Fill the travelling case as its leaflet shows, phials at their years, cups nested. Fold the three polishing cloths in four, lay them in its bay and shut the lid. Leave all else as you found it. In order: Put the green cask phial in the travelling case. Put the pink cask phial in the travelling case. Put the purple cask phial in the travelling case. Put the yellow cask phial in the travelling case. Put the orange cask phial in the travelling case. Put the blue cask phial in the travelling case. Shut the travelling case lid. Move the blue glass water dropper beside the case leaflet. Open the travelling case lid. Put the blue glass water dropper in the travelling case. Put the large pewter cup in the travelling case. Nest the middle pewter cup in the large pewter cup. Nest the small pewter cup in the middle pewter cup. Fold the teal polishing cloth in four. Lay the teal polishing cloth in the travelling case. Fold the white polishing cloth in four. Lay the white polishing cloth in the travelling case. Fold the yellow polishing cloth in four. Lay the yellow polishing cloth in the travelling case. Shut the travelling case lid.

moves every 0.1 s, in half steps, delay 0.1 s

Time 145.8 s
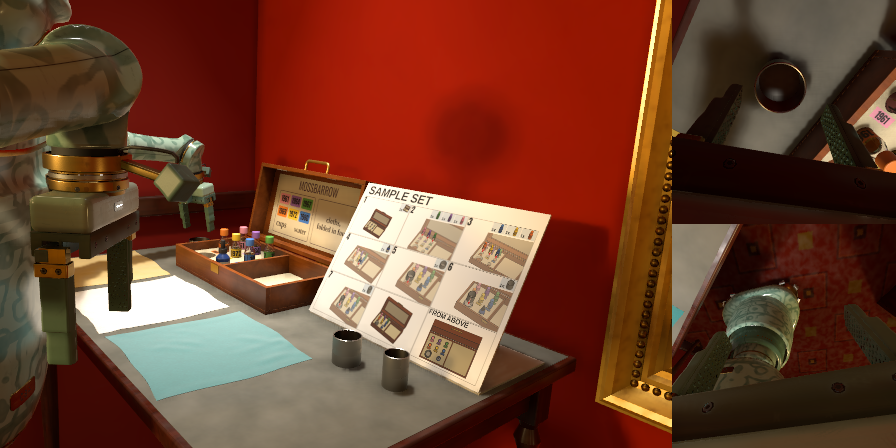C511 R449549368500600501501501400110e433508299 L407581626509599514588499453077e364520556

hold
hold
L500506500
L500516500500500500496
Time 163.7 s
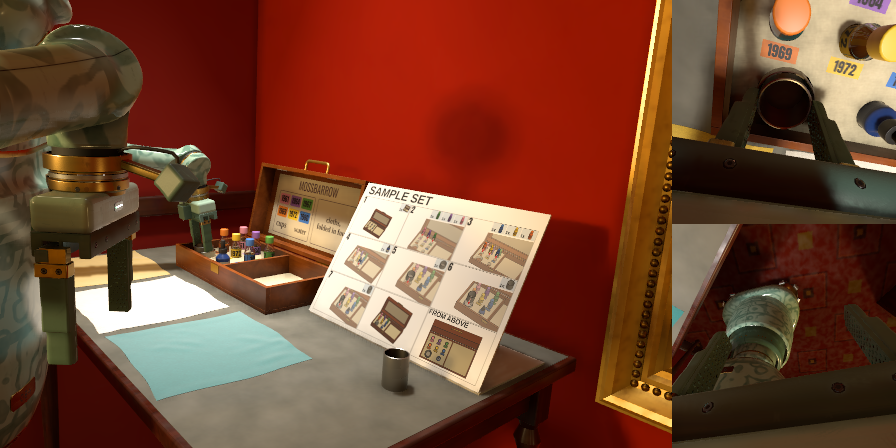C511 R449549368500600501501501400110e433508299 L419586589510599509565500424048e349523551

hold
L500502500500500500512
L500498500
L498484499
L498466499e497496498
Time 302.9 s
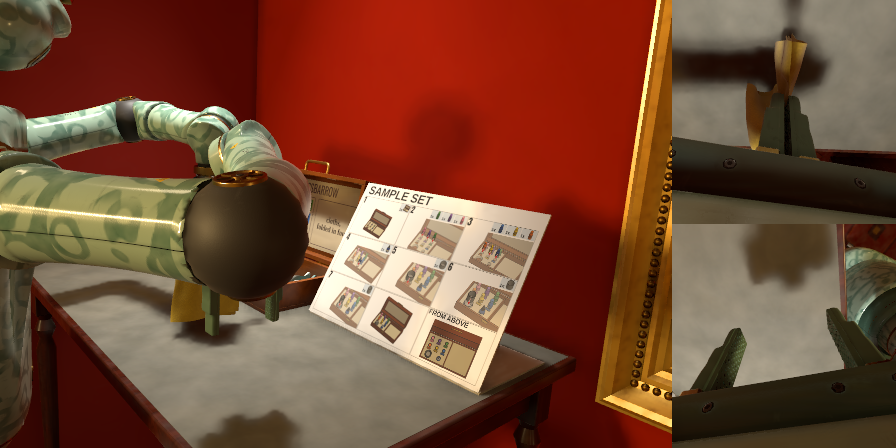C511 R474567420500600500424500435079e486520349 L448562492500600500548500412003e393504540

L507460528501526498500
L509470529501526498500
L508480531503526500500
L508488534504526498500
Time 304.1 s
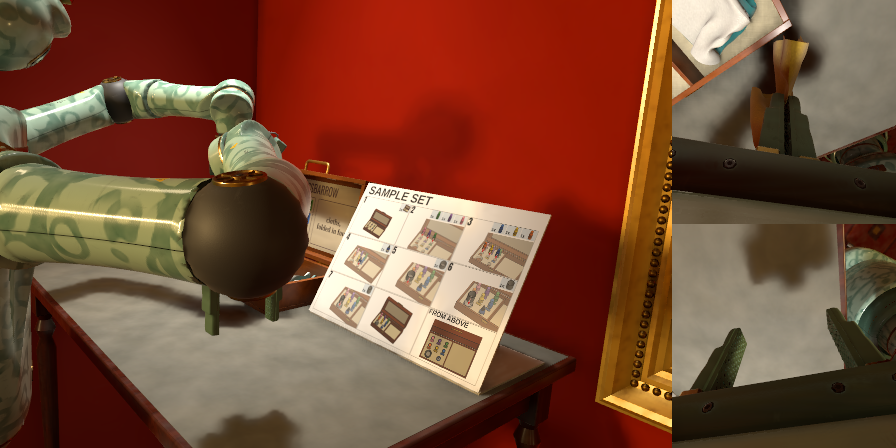C511 R474567420500600500424500435079e486520349 L454550513503600504490504401003e386495541

L509494535504526498500
L511494536503526500500
L511494536501526498500
L512494537503526497500
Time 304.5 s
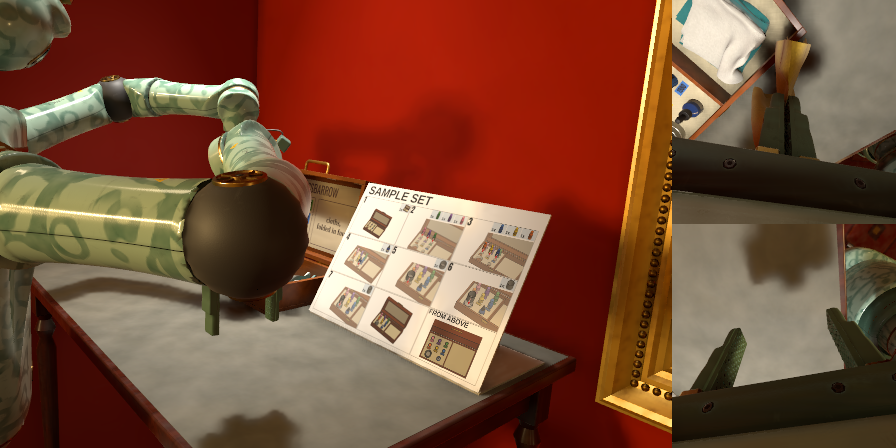C511 R474567420500600500424500435079e486520349 L457549522504600505468506405003e385495542

L517494541505526497500
L523496544507526498500
L530498550508526497500
L536500556510524495500
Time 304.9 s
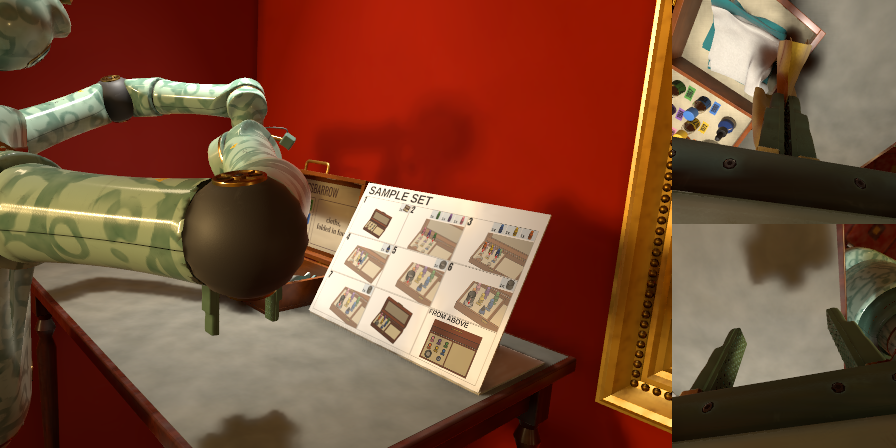C511 R474567420500600500424500435079e486520349 L461549531507600507450510414003e386495541

L541502560511524494500
L544502560511524494500
L546502559511524494500
L542502555510522495500
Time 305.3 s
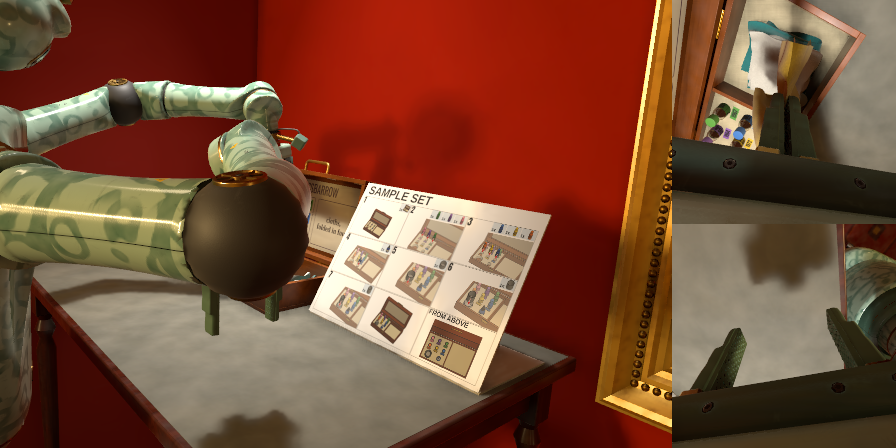C511 R474567420500600500424500435079e486520349 L470549544513599512436517425003e392497538

L534502546508518497500
L529500539507514495500
L522500530507512495500
L515500519505508497500
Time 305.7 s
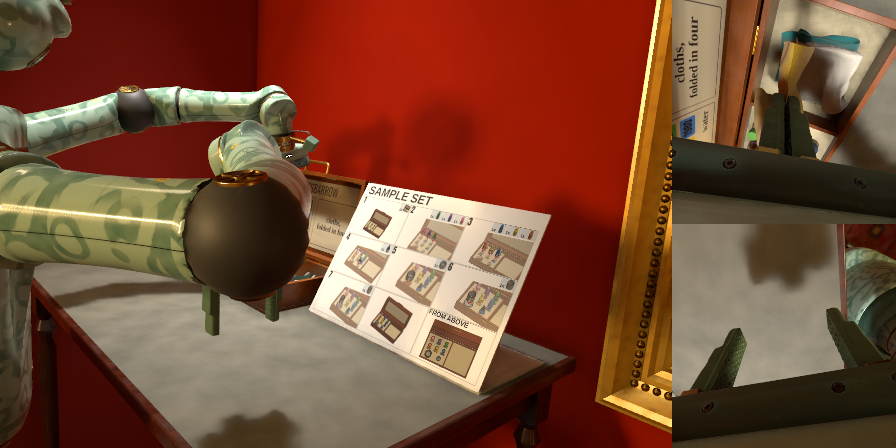C511 R474567420500600500424500435079e486520349 L477550553516598514428522434003e396500535

L508498509
hold
hold
hold
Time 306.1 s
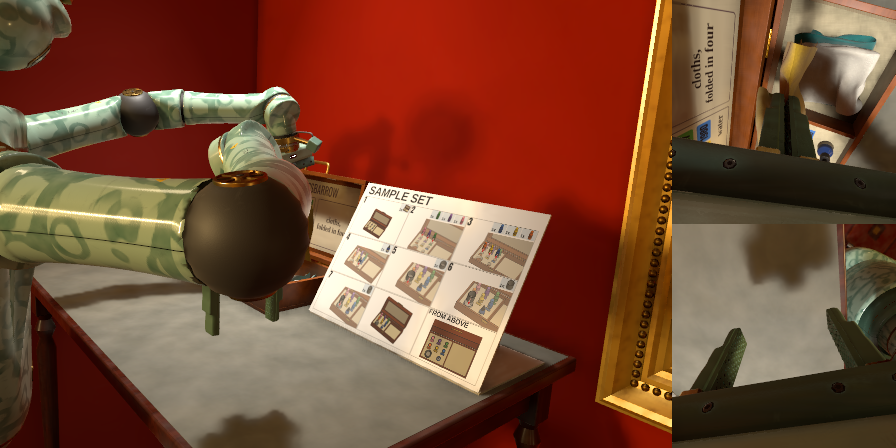C511 R474567420500600500424500435079e486520349 L480550556518597516426524437003e398501534

L498500499500502500500
hold
hold
hold
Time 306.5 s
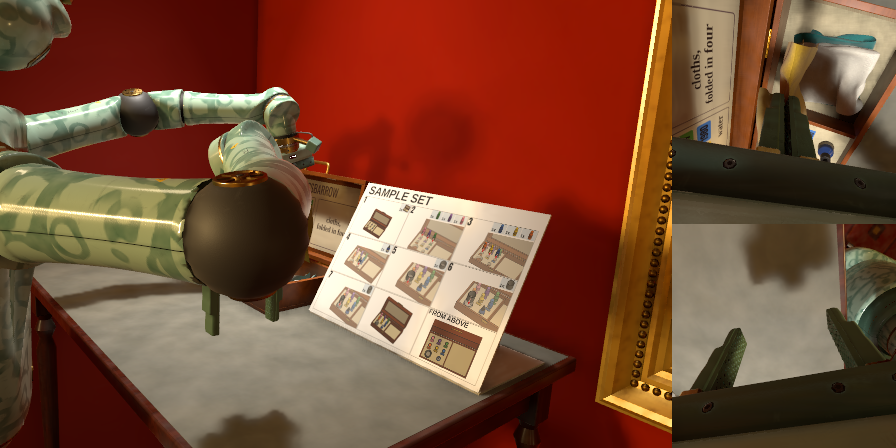C511 R474567420500600500424500435079e486520349 L479550556518597516426524438003e398501534

hold
L499498502
hold
hold
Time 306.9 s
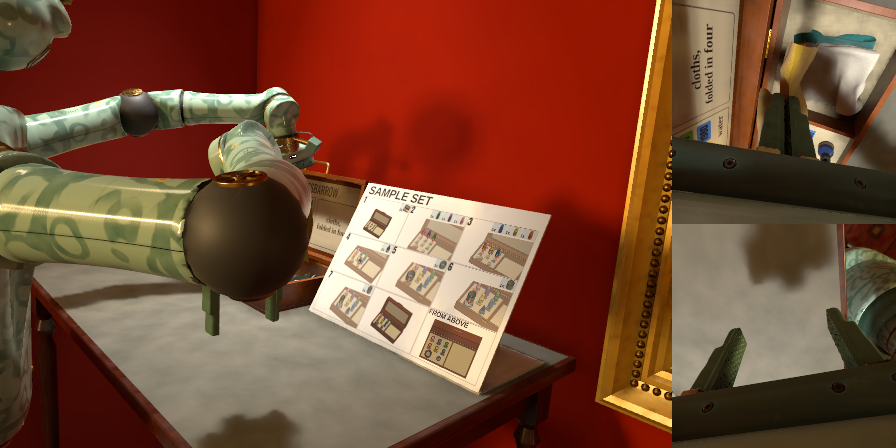C511 R474567420500600500424500435079e486520349 L479550556518597516426524438003e398501534

hold
hold
hold
hold
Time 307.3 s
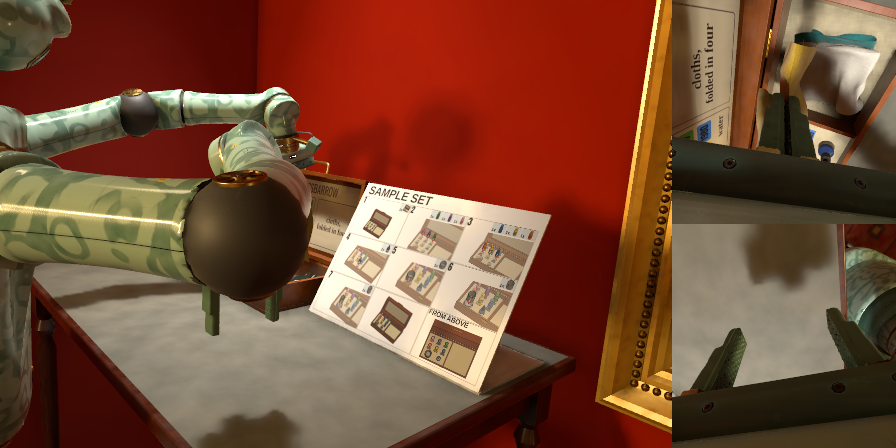C511 R474567420500600500424500435079e486520349 L479550556518597516426524438003e398501534

hold
hold
hold
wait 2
L503500500501500498500
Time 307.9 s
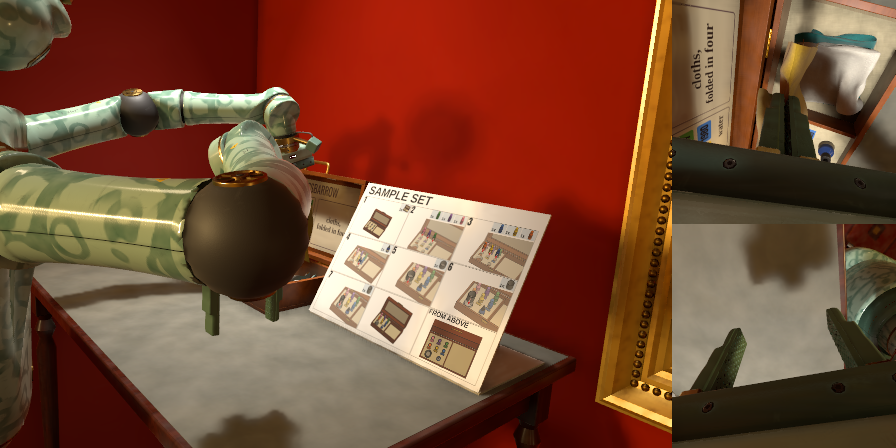C511 R474567420500600500424500435079e486520349 L479550556518597516426524438003e398501534

L507500501502500494500
L512500505504500493500
L515502508507500492500
L517504507508500491500
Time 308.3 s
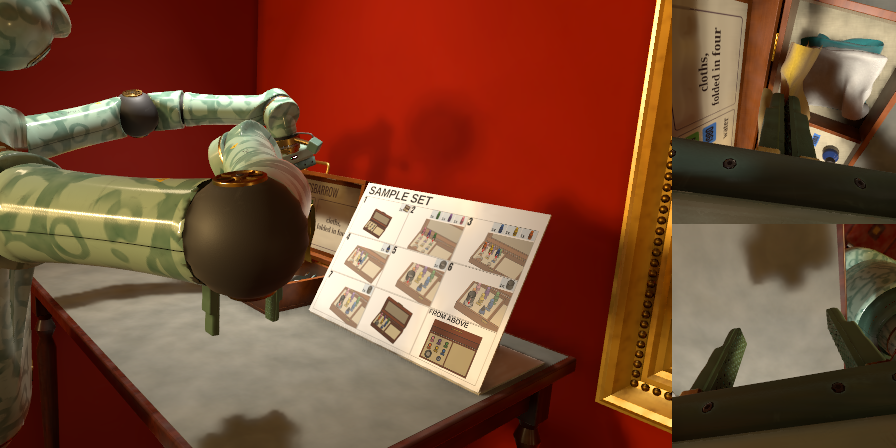C511 R474567420500600500424500435079e486520349 L482550557523596519427529438003e398502534

L519504509511500488500
L516506509511500488500
L515510508511500488500
L513514506511500488500
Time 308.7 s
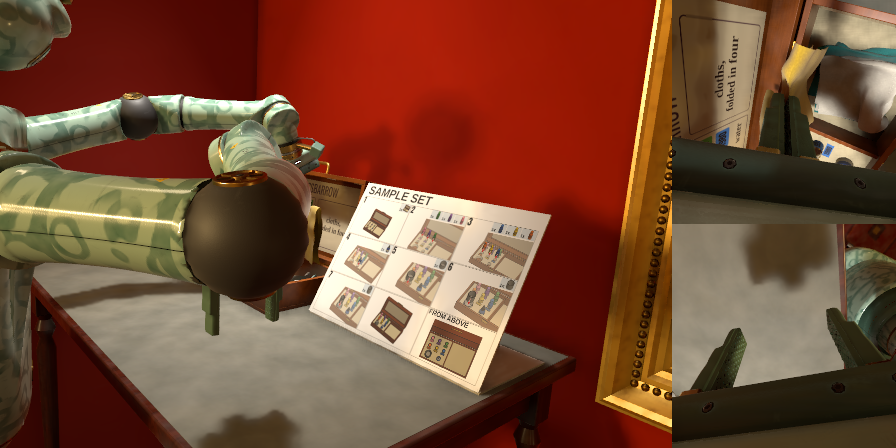C511 R474567420500600500424500435079e486520349 L485552559529592525429538441003e398503535

L510518504509500489500
L506522502508500491500
L503526500505500491500
L497532497504500493500
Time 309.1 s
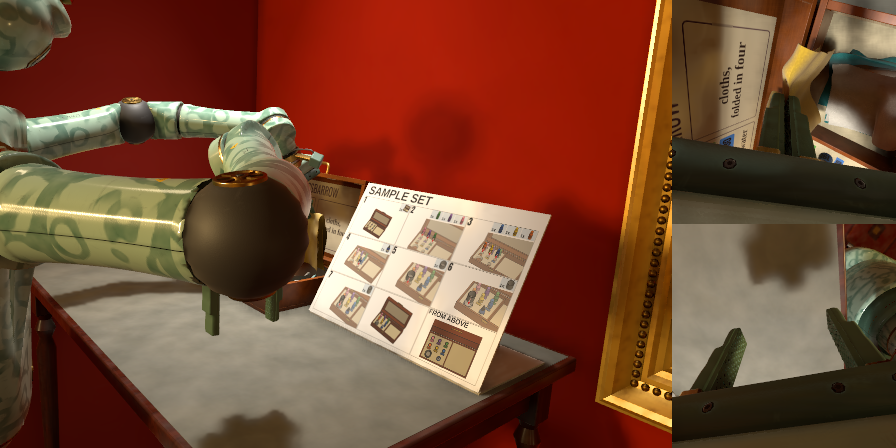C511 R474567420500600500424500435079e486520349 L488557559537588531433548443003e395506539

L491536492
L485532487501500498500
L479526482
R498498499 L472520478
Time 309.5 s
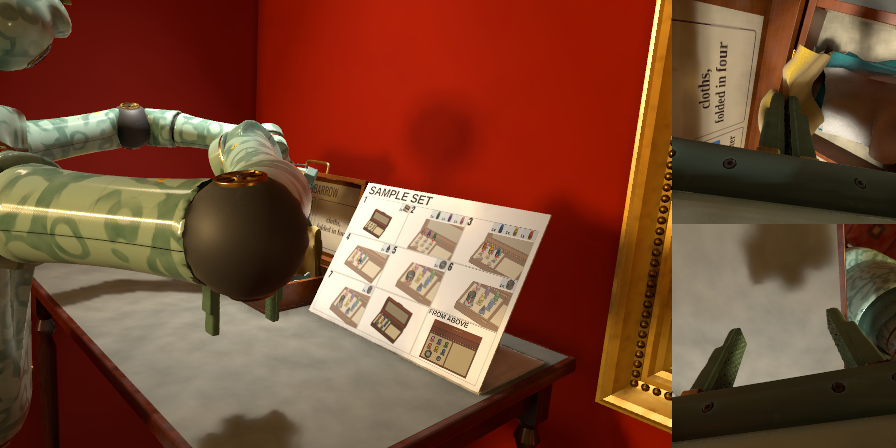C511 R475567420500600500424500435079e486520349 L486564557538587532434550444003e393508541

L469518475
L469514475
L470514474
L468514472
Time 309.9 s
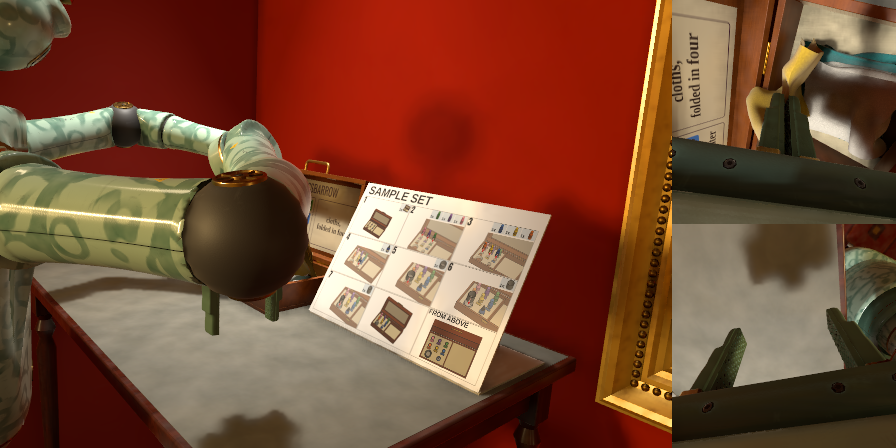C511 R474567420500600500424500435079e486520349 L479567552539586532434550444003e388508545

L469516475
L471518475
L473522476
L474526478
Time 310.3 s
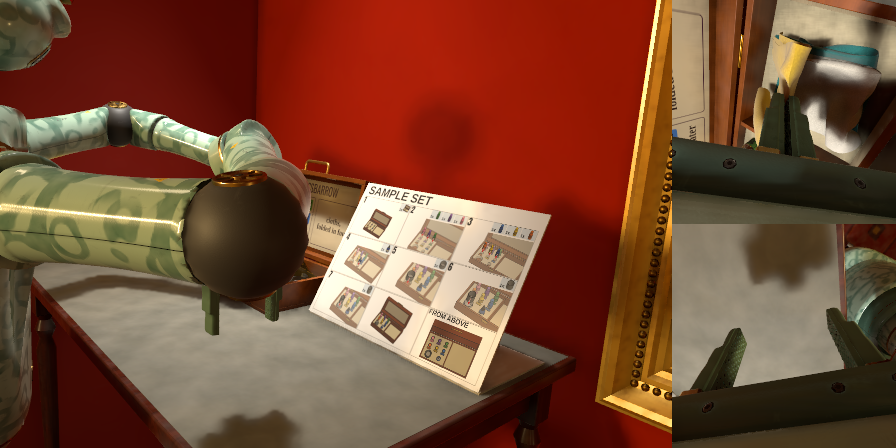C511 R474567420500600500424500435079e486520349 L473571547539587532434550444003e383508547

L474528478
L477530480
L479532482
L483532485
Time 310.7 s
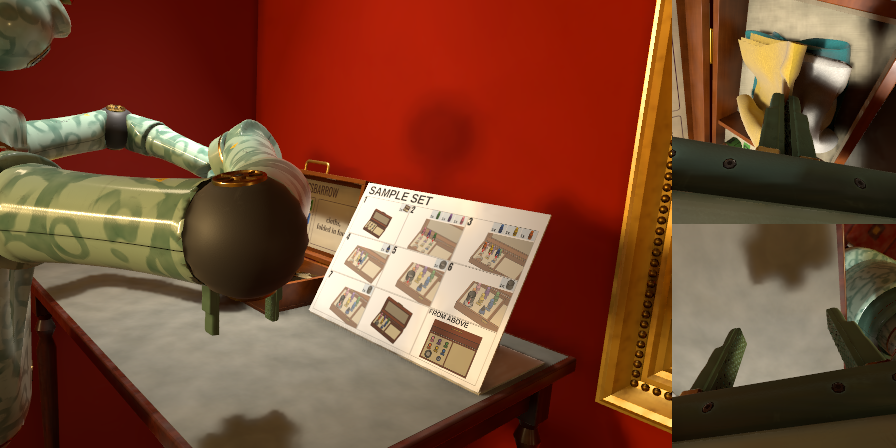C511 R474567420500600500424500435079e486520349 L468578542538587532434550444003e381510549

L487532491
L491530495
L495526496
L498520499
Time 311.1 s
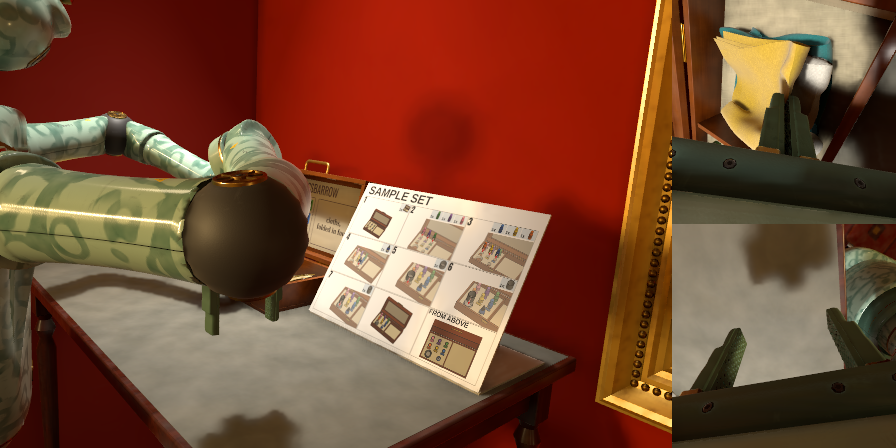C511 R474567420500600500424500435079e486520349 L465585540538587532434550444003e381514550

L500512500
L498506499
hold
hold
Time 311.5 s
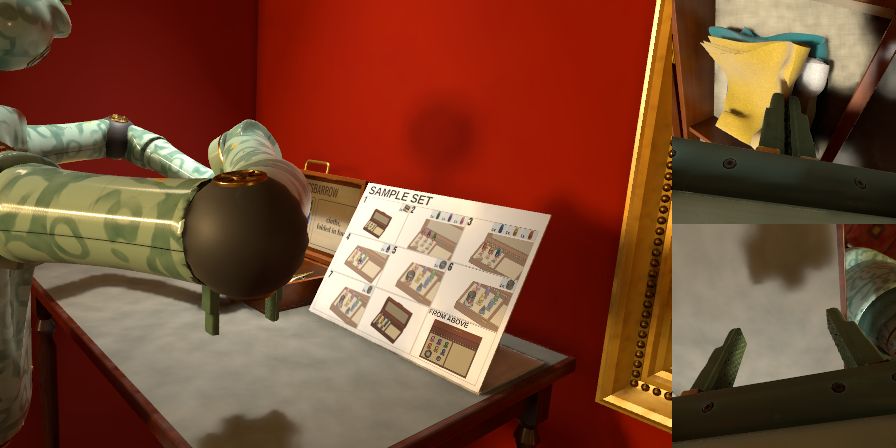C511 R474567420500600500424500435079e486520349 L465587540538587532434550444003e381515550

hold
L498498499500500500518
L495498496
L491498492
L487496491
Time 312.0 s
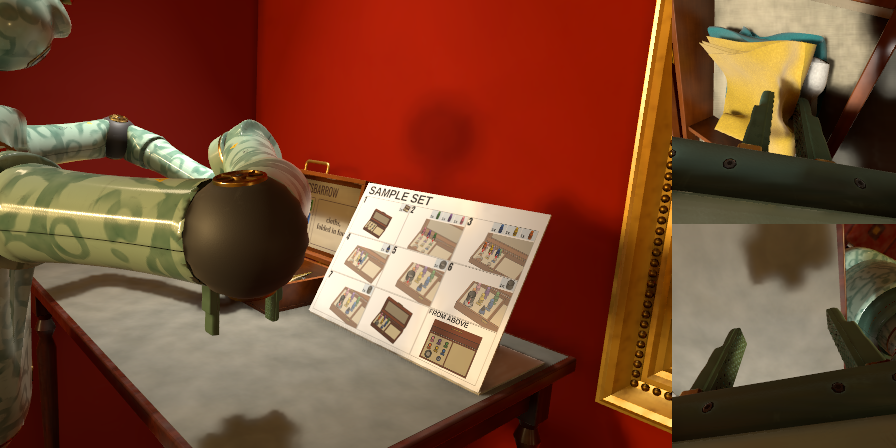C511 R474567420500600500424500435079e486520349 L465587540538587532434550444021e381515550

L487492491
L489486491
L494478492
L495468496
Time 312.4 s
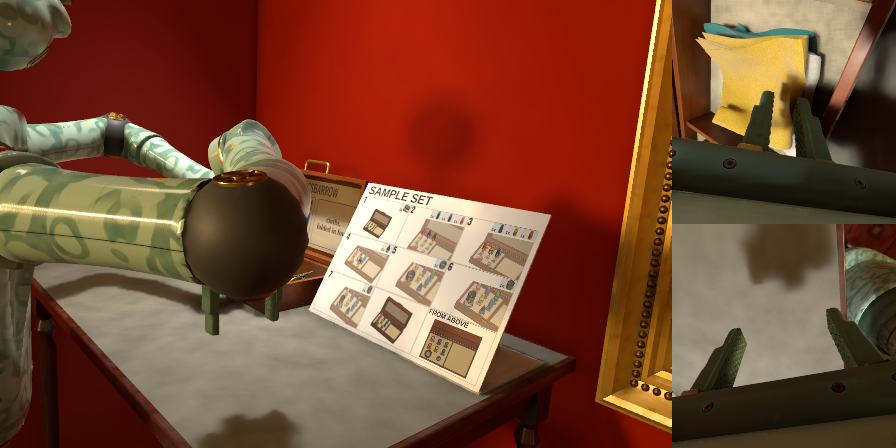C511 R474567420500600500424500435079e486520349 L462586538538587532434550444021e380513550

L496452499
L497440503
L498430517501500498500
L504424532e480458498
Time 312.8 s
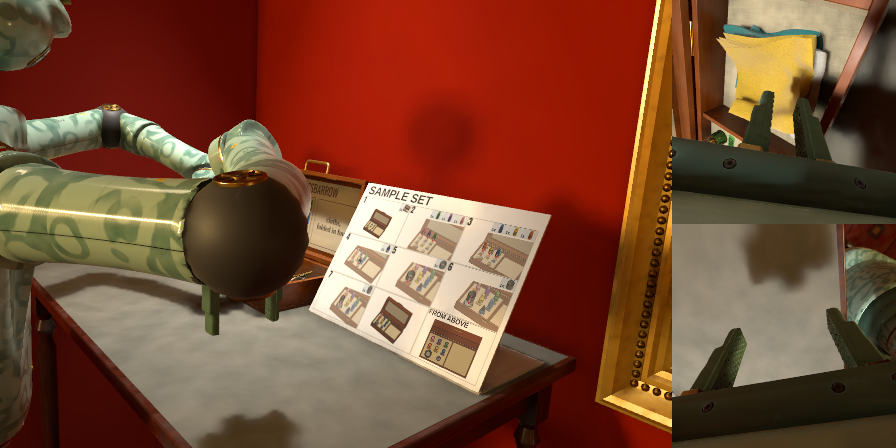C511 R474567420500600500424500435079e486520349 L462576538539587532434550444021e378508550

L506426542501500498500
L506432545503500497500
L506442542
L505452534
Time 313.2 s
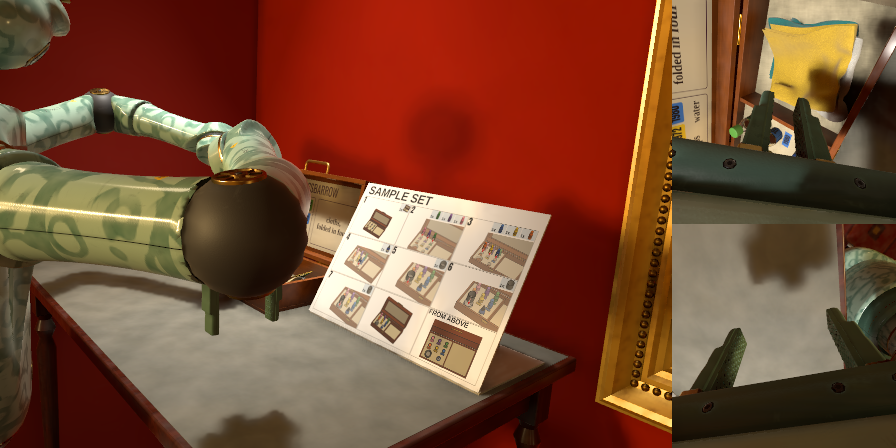C511 R474567420500600500424500435079e485520349 L463561546540586533435552445021e373501550

L503464524503500500500
L501474517
L501486508
hold
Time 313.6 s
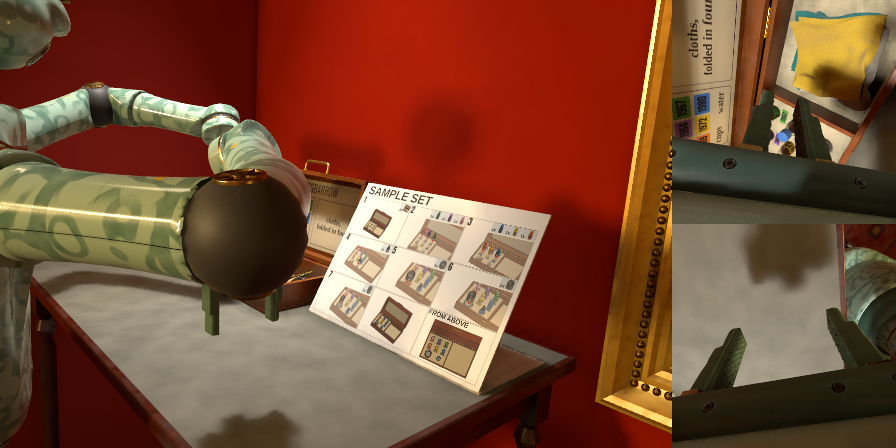C511 R474567420500600500424500435079e485520349 L464552552540585534435553445021e372498550

hold
hold
L500506500497500503503
L500516503495500506506
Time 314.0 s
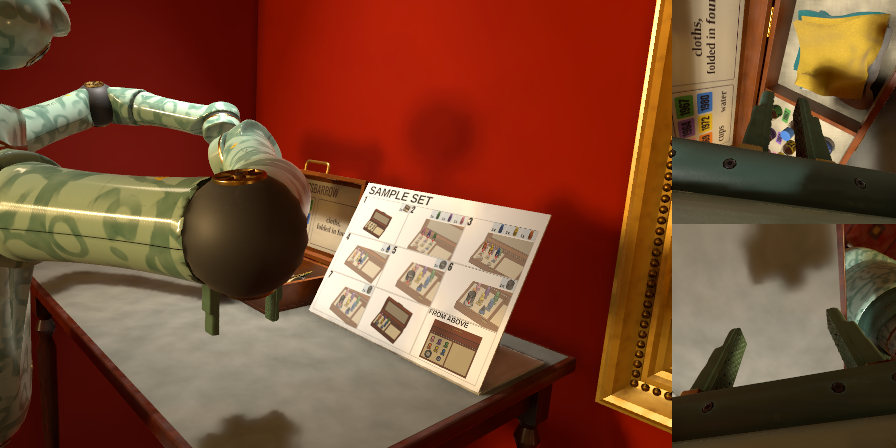C511 R474567420500600500424500435079e485520349 L464553553539586534434552445022e372498550

L500524503491500511500
L499530504488500514506
L499536504485500517500
L498542506484500518506
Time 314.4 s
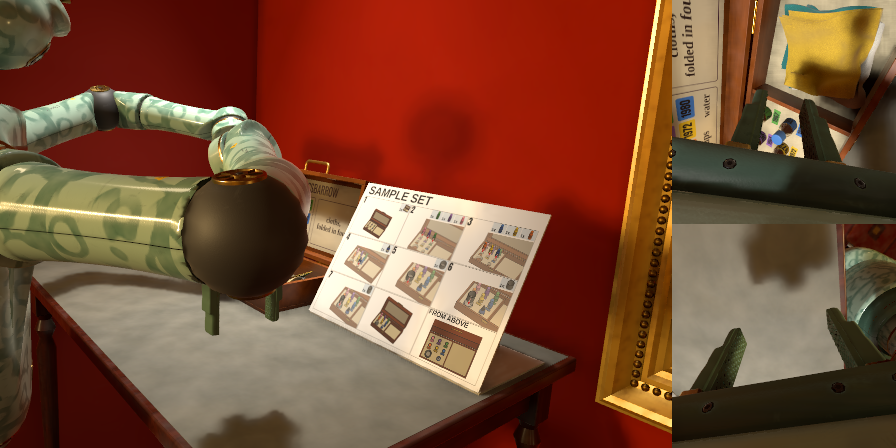C511 R474567420500600500424500435079e485520349 L464558554532591527431542442033e374500550

L498544506484500518500
L498542506484500518505
L499542504483500520500
L498544506483500520506
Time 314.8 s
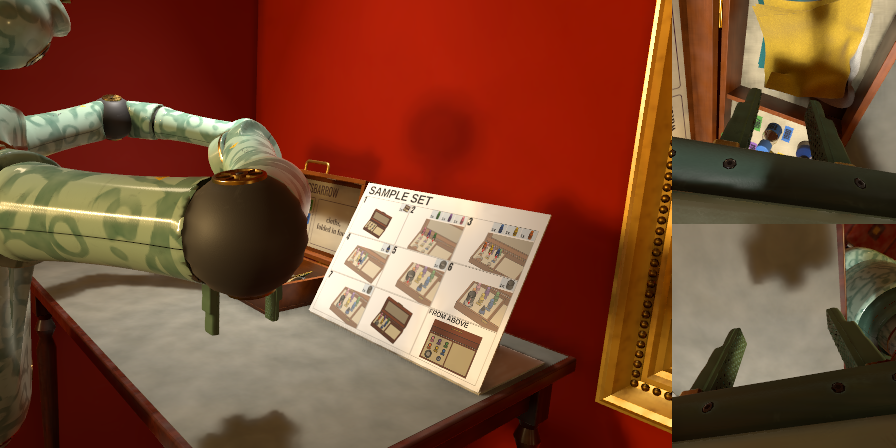C511 R474567420500600500424500435079e485520349 L464568555519597516426525438044e381504548

L498544506483500520500
L498544506484500518500
L499554504491500511500
L496562505
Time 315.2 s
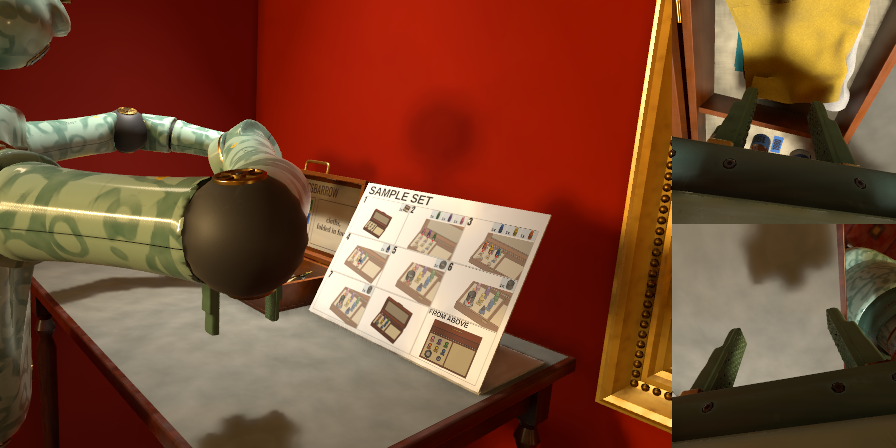C511 R474567420500600500424500435079e485520349 L464580556504600503424505436050e390513544

L492558509500500500500
L489550512
L489538512
L491528511
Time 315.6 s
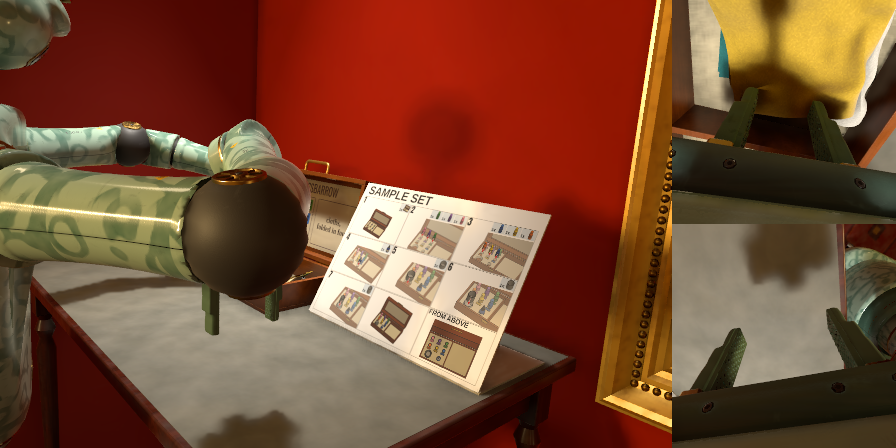C511 R474567420500600500424500435079e485520349 L462590558504600503424505436050e390518544

L492518506
L497510503
hold
hold
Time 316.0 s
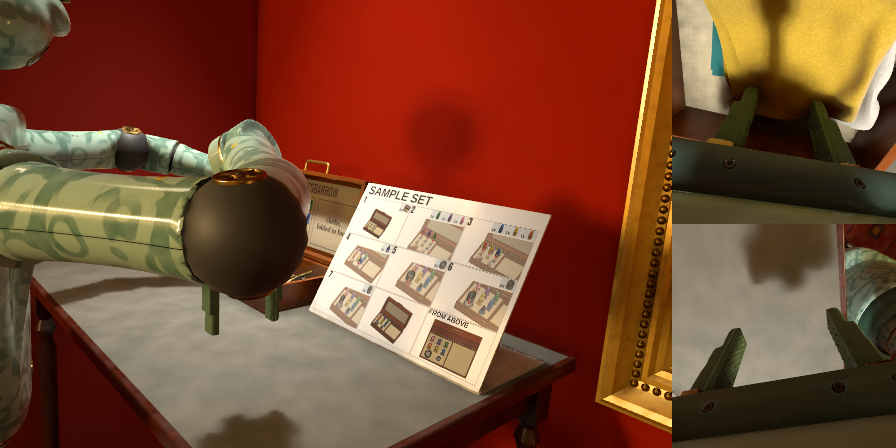C511 R474567420500600500424500435079e485520349 L461594559504600503424505436050e390521545

hold
L497490500
L498480499
L498468499
L501456498
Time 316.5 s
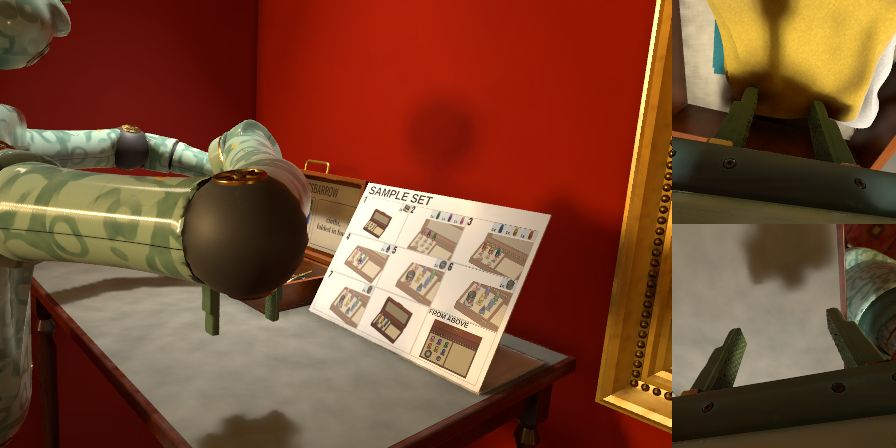C511 R474567420500600500424500435079e485520349 L461591559504600503424505436050e389518545

L504444495
L511440491
L523448480501500498500
L535458472504500495500
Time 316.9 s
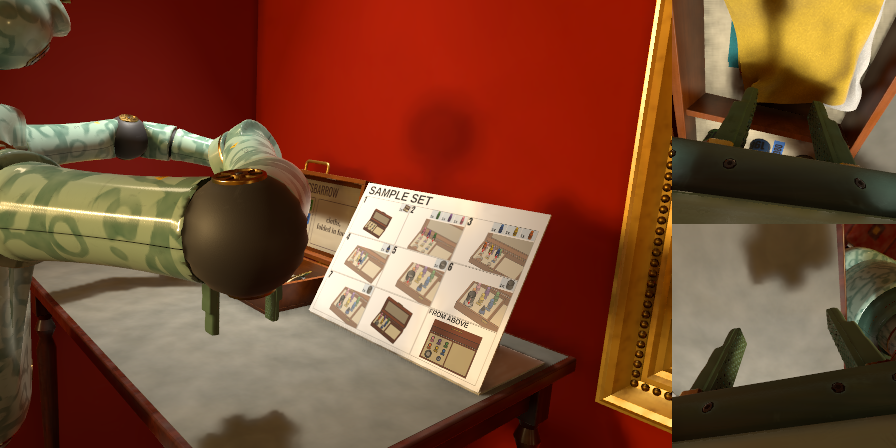C511 R474567420500600500424500435079e485520349 L462581558505600503424506436050e389513544

L536468471
L530476475503500497500
L524482481503500497500
L518486486
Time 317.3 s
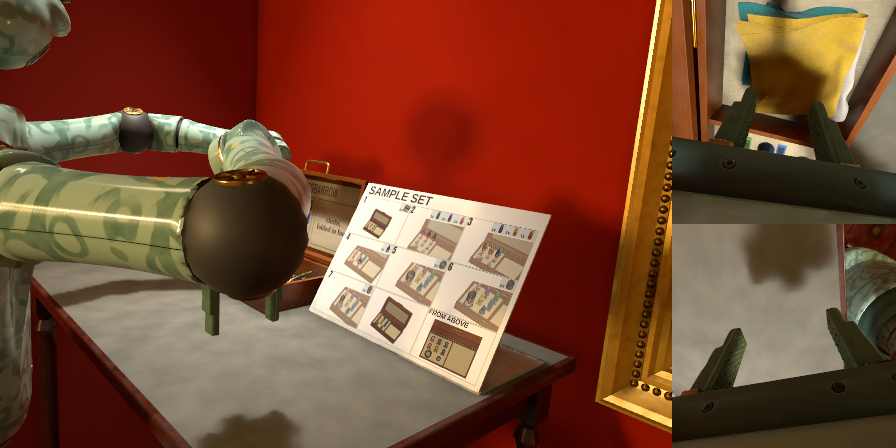C511 R474567420500600500424500435079e485520349 L470573552507600506424509436050e395510539

hold
hold
hold
L505504494500500500503
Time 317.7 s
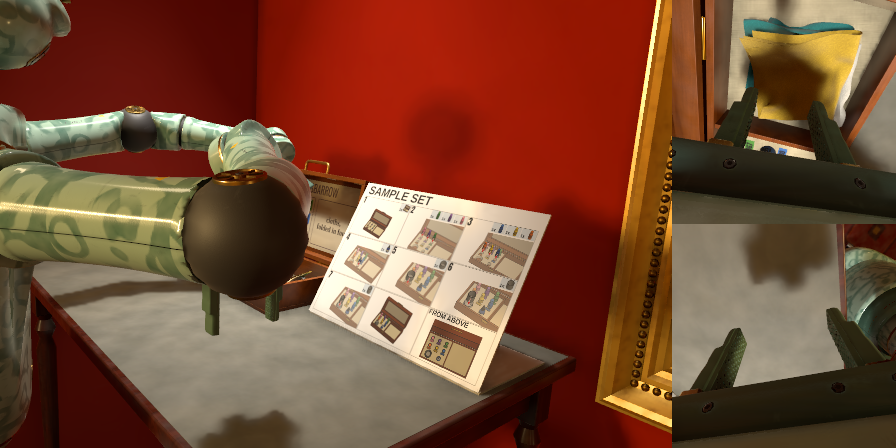C511 R474567420500600500424500435079e485520349 L472572551508600506424510436050e396510539

L513510488500500500507
L519516482
L521520479499500502503
L524528476
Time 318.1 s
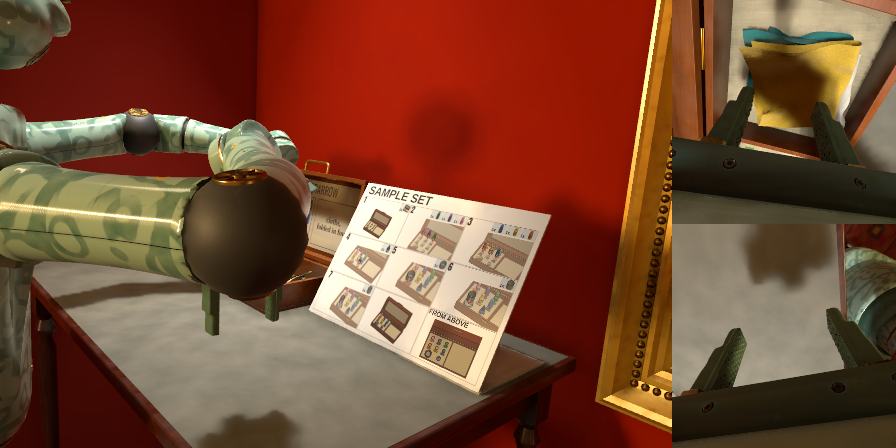C511 R474567420500600500424500435079e485520349 L474574549508600506424510436057e399511536

L523536477
L517546483
L511548488
L509544489
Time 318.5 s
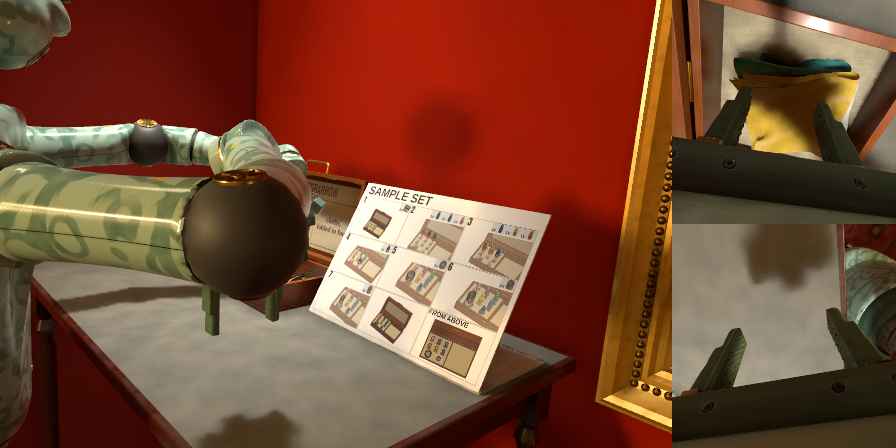C511 R474567420500600500424500435079e485520349 L479582545507600505424509436060e404517531

L511536488
L509530487
L505524491
L504516495
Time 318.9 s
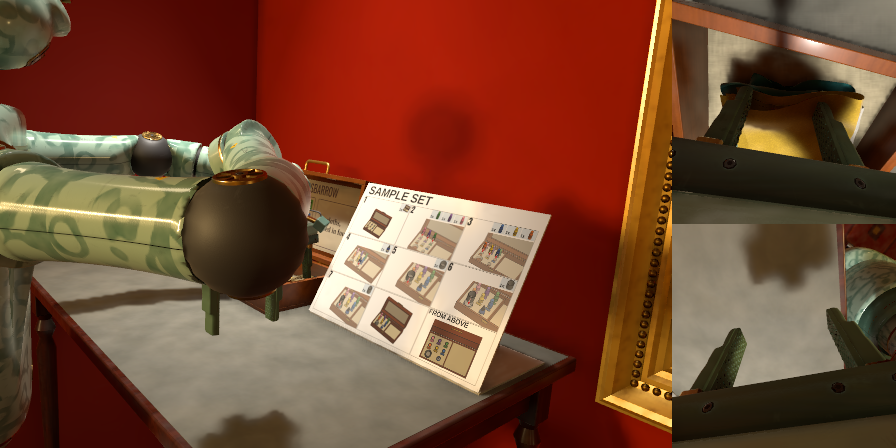C511 R474567420500600500424500435079e485520349 L481591542507600505424509436060e407523528

L501510498
hold
L500500500
hold
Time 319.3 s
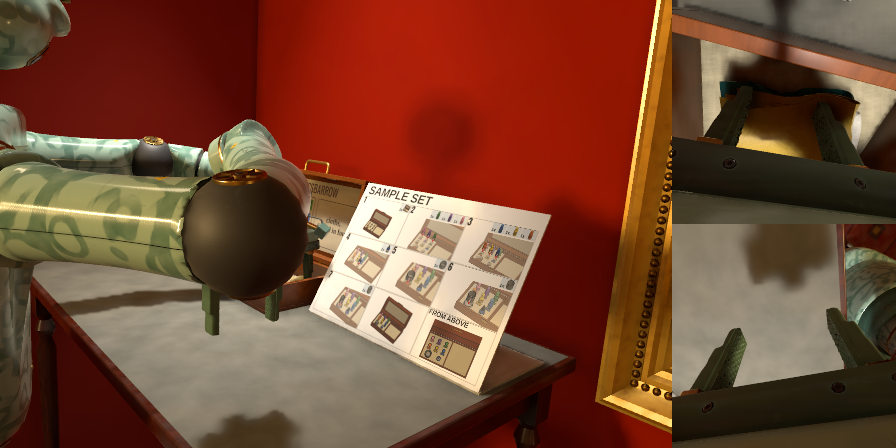C511 R474567420500600500424500435079e485520349 L482593541507600505424509436060e408524527

hold
L498488499
L498474499
L500456500
L499442502500500500497
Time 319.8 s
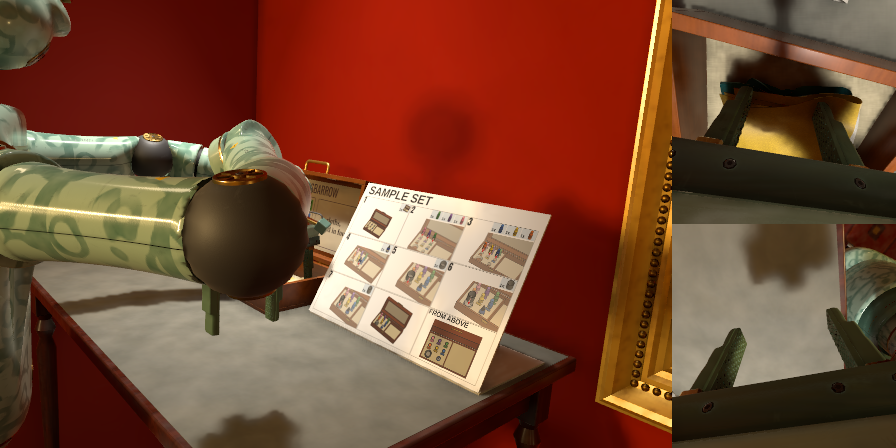C511 R474567420500600500424500435079e485520349 L482589541507600506424509436060e407521528

L493426508503500497500
L488416516507500492494
L482412530513500485500
L476410540520500477492
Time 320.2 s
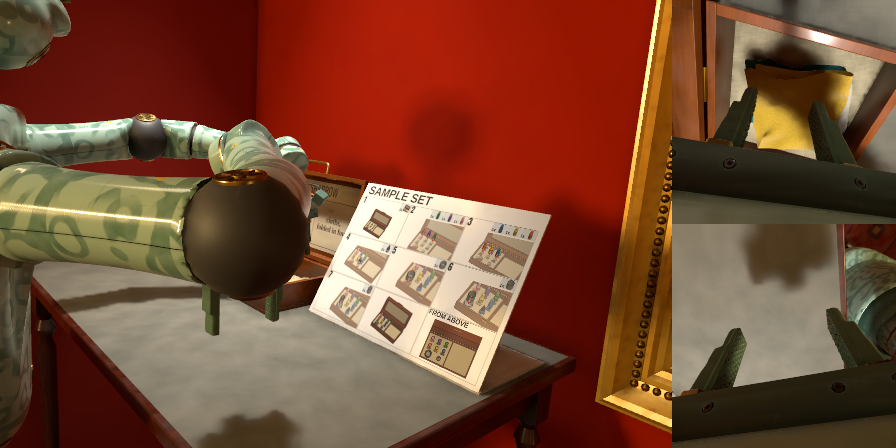C511 R474567420500600500424500435079e485520349 L481574544511599510424515436051e404513531

L470412546522500474500
L471412549521500473493
L472414550521500473500
L476414551522500474494
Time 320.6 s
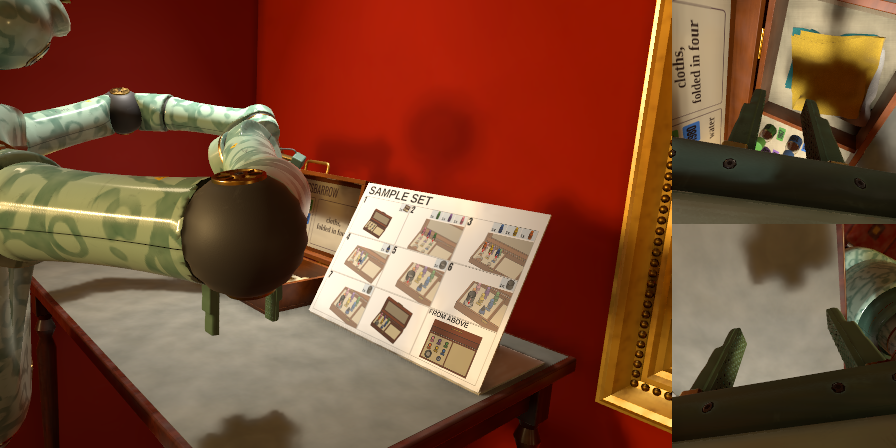C511 R474567420500600500424500435079e485520349 L475555554530592525430539441036e388501542

L485416556521500476500
L494418564521500476495
L499418571522498474500
L500420572522498474494
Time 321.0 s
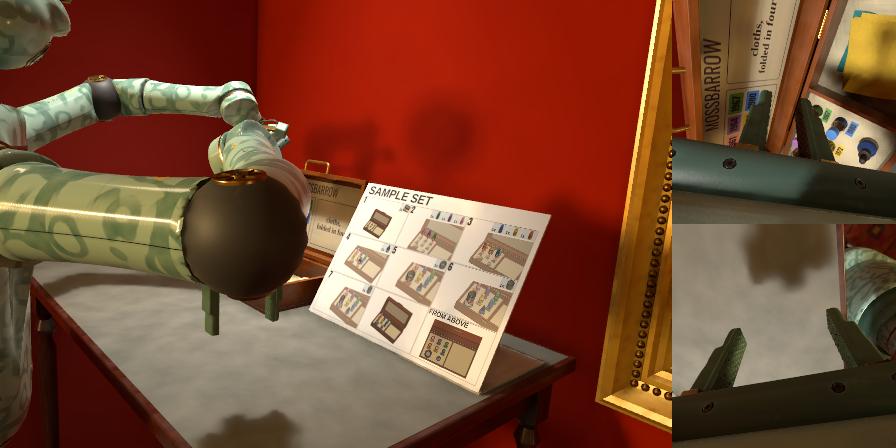C511 R474567420500600500424500435079e485520349 L472537567546580539439560449025e375495547

L503424572522500474500
L510436570521500476500
L524460569517500480500
L535486566512500486500
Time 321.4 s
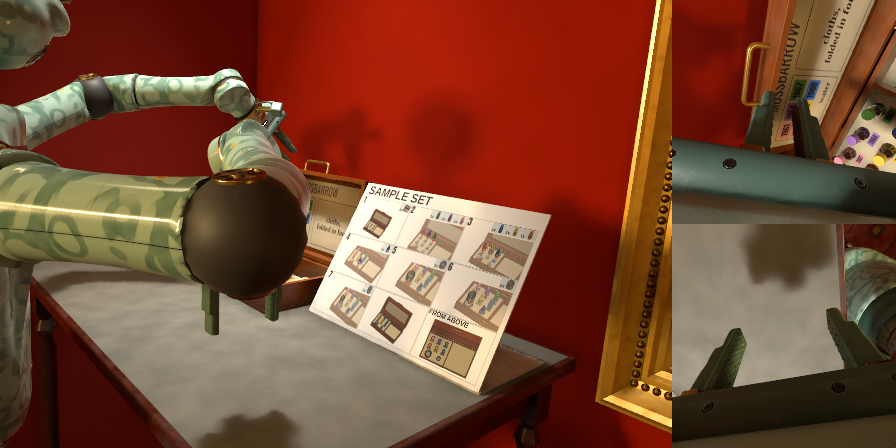C511 R474567420500600500424500435079e485520349 L474522583559563550452578459019e370494549

L542506555507500492500
L538512544505498494500
L530512532
L521508521503500497500
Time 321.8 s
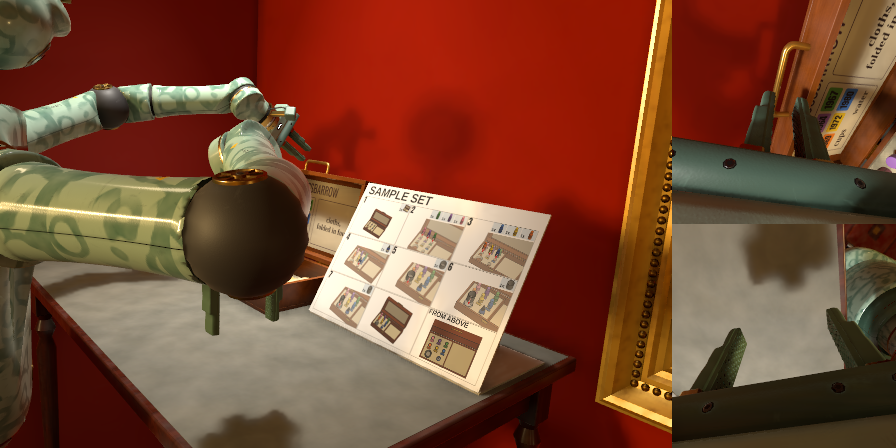C511 R474567420500600500424500435079e485520349 L484524595562557553456582463019e379500547

L511504512
L503502503501500498500
hold
hold
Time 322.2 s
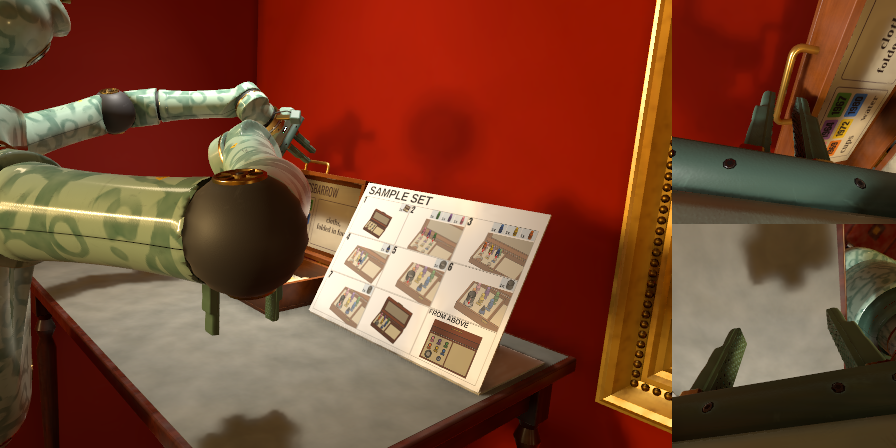C511 R474567420500600500424500435079e485520349 L485524596563556553457583464019e381501547

L508506507
L517514515
L520518517
L518518516
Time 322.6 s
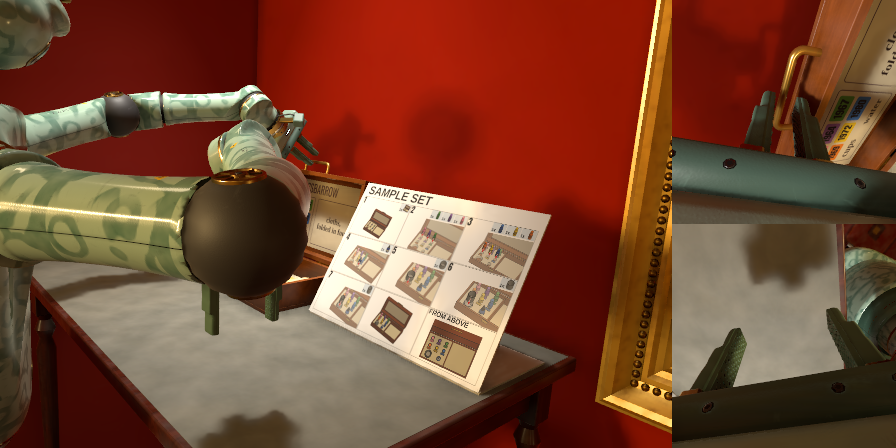C511 R474567420500600500424500435079e485520349 L488527598563556553457583464019e384503546

L517514515
L514510512
L508506507
L505504504
